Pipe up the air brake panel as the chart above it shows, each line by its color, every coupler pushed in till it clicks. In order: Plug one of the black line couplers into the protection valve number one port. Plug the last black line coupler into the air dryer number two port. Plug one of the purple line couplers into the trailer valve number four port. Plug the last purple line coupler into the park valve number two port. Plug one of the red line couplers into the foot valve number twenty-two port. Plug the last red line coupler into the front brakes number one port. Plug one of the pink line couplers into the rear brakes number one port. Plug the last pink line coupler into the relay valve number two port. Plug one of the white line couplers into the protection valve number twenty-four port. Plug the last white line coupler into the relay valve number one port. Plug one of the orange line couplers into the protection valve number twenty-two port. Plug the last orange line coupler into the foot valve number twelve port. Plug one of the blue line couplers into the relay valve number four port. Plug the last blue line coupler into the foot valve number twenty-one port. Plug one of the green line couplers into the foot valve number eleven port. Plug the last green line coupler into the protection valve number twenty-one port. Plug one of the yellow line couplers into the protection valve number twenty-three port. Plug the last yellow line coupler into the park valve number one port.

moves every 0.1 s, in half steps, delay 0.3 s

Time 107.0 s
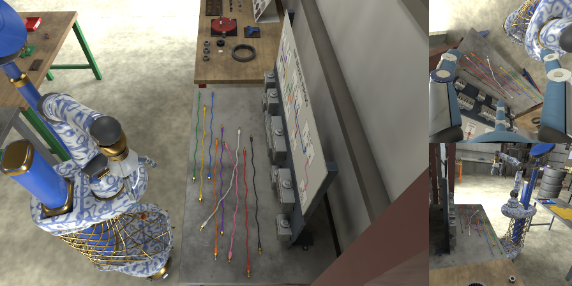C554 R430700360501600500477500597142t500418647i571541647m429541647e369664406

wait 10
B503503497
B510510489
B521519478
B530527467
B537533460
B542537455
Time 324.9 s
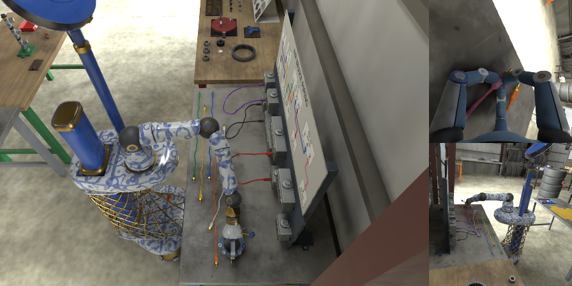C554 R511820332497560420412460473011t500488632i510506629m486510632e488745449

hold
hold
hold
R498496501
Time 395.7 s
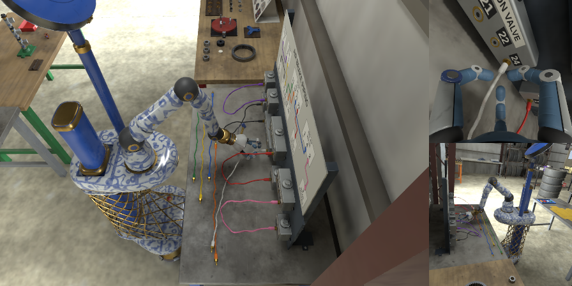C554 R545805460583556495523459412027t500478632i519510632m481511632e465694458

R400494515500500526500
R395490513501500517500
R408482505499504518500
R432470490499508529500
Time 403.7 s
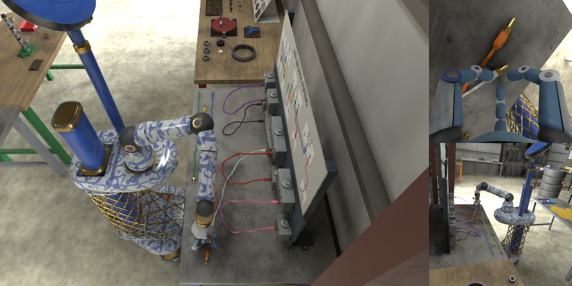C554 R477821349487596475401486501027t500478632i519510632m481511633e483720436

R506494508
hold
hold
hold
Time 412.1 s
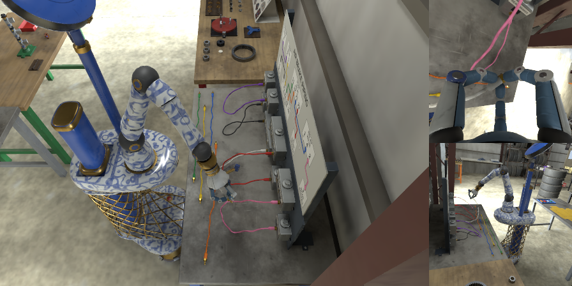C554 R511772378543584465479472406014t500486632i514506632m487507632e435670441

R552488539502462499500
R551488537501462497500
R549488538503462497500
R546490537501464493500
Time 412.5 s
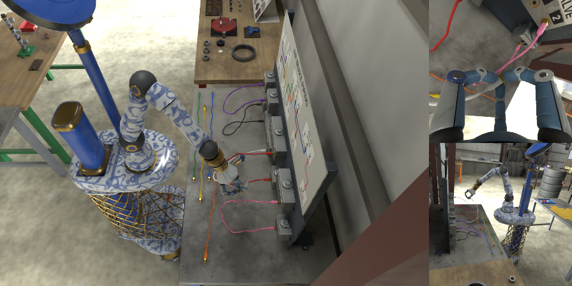C554 R524769388550584481510472404014t500486632i514506632m487507632e435670435

R544494531501468487500
R549506522501478482500
R555520511500488480500t500505497i494498497
R555530502501494487500e541524469
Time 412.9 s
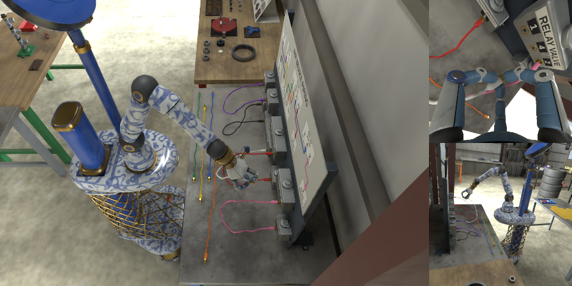C554 R534767396558581494533470410014t500486632i514506632m487507632e437672430

R552532499
R546528500
R534522498
R519512498
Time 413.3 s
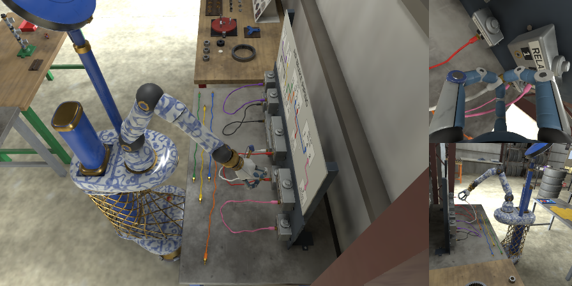C554 R545771397565576498536467413014t500486631i514506632m487508632e445676424

Rt500504497i495499497m507495494
Rt500503498i496500498m506495495
hold
hold
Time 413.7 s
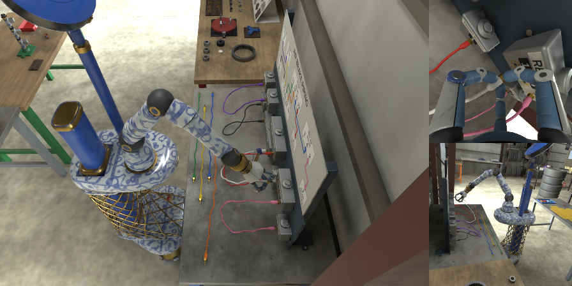C554 R551775397565576498536467412014t500486631i514506632m487508632e450679423

R503500503500498496500
R504500505500494489500
R505500502500492485500
R507498501502492484500
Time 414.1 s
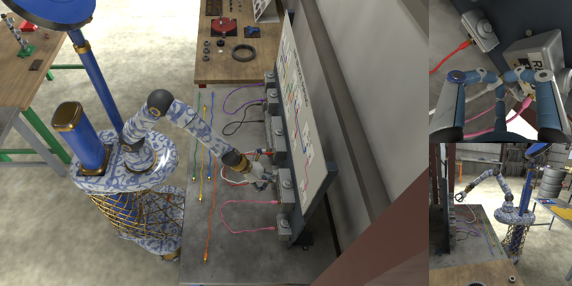C554 R551775397566575498535467412014t500486631i514506632m487507632e449679422

R507500506504490483500
R507500506501490482500e495510467
R507498501500494485500i496499498m507495495e502506490
R506500499500496489500i497499498m506495495
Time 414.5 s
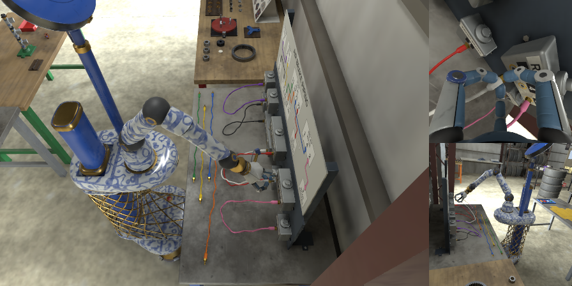C554 R553775398573568502536464414014t500486631i514506632m487507632e446681410

R506502498
R505504496501498497500i497499499
R505506496
R505506496
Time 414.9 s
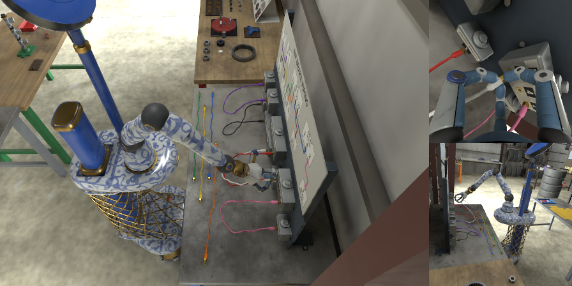C554 R554775398579561505536460416014t500486631i514506632m487507632e447682409

R506502498
R506498499
R507494501500502500500t500504497i496499498m508495494
R506490499500504496500i497500499m507495495
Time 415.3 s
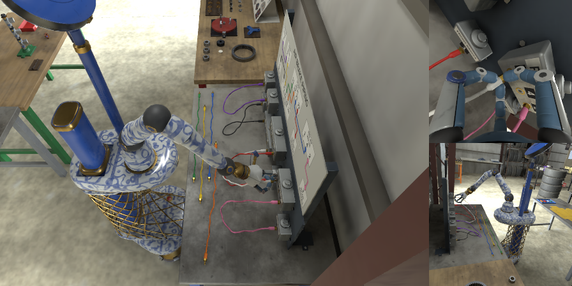C554 R555776397580560506536460416014t500485632i514505632m487507632e448683408

R504490500500504491500i497500499m508495495
R504488500502504488500t500505497i497500498m509495494
R504490498t500506496i497499498
Rt500506497i494498496
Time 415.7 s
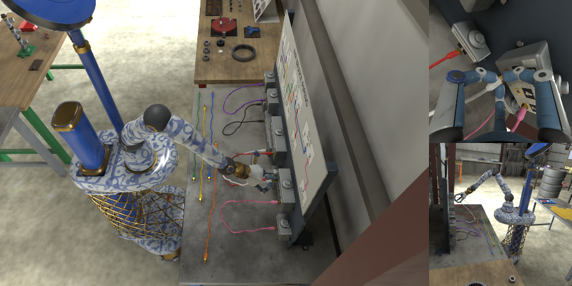C554 R556774397581558505534459415013t500485631i513505632m486506632e448683410

Ri496499497
hold
Rt500506496i499500499
R503498503499500498500t500507495i498499499m511494492
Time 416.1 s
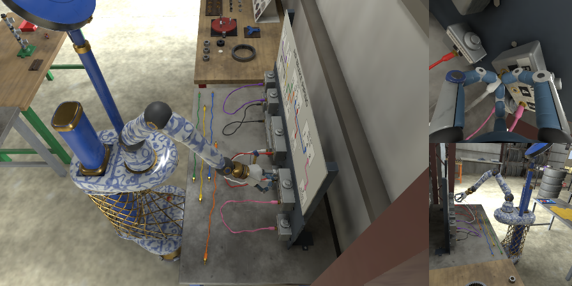C554 R556773397584555504531459415011t500485631i509504629m487507632e448682411

R503498503500500491500t500509494i496497498m513492490
R505498502500500485500t500510493i496497497m514492489
R506498499501500487500
R509496500500500491500
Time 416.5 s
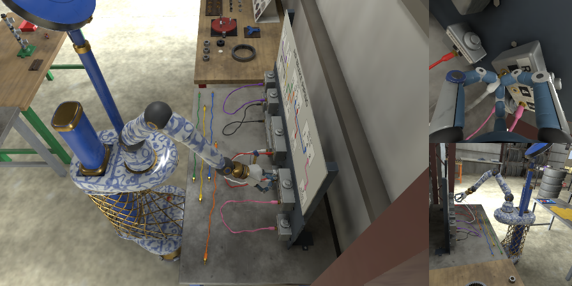C554 R556773397584554504531458415010t500485631i507504628m486507632e449682412

R512496502i497498499
R510498502i497499498
hold
hold
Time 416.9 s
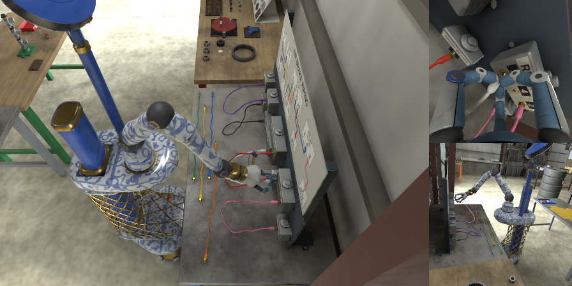C554 R557773396588547504527456414008t500485631i506503627m487507632e450683412

hold
R505498502
R507498501t500511492i496498497m515491488
R510498502i496498498
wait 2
R492502501500502500500t500506496i498499499m508495495
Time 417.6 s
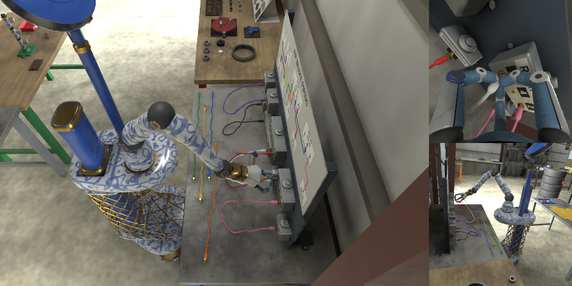C554 R557773396588547504527456414008t500485631i506503626m487507631e451683412

R475506502500504500500t500500499i499500500m501500500
R463510501500506500500t500499500i501500500m499500500
R461510500t500497500i501500499m497499499
R476510500500502500500t500497500i501500499m497499499
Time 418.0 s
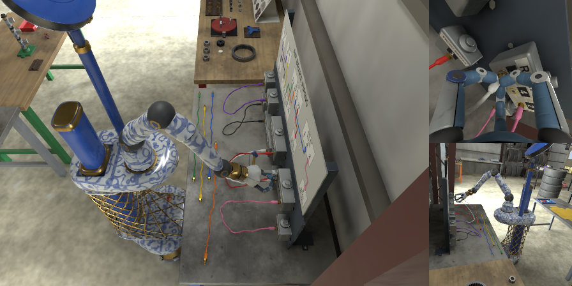C554 R555773397588547502525456414010t500486631i507504628m488509632e450682413

Ri501500499
Rt500498501i505503503m499501501
Rt500502502i503502506m502500501
Rt500505501i501501505m504499501
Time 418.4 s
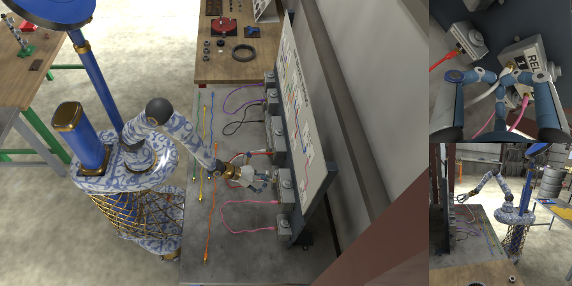C554 R551775397588547500524456413014t500482631i508504627m485508631e449681415

Ri504502503m504498500
Rt500505500m504497500
Rt500504500m504497500
Rt500504500m504498500
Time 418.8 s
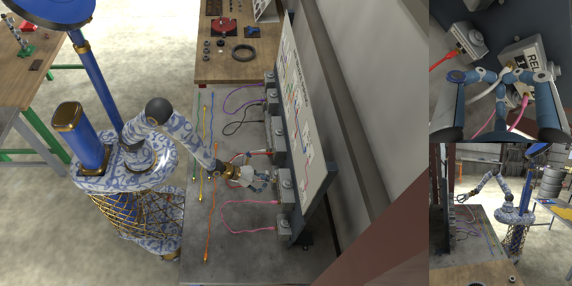C554 R550775397588547500524456413011t500487632i511506631m488507632e449681415

Rt500504500i501501501m504498500
Rt500501500m505497500
Rt500503498i496498498m505496496
Rt500506496i493496496m508495494
